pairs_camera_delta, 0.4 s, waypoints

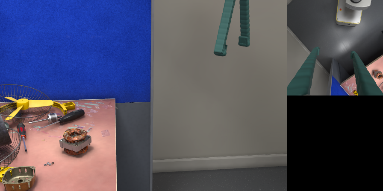R 358 -192 1319, 0 93 36, -64 28 -71, 190. Camera 1363, 0 -93 -36

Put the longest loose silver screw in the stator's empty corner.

position x=-19 y=+9 z=-2 rotation rx=+0.0 ry=-1.8 rz=-0.7 grip=-40
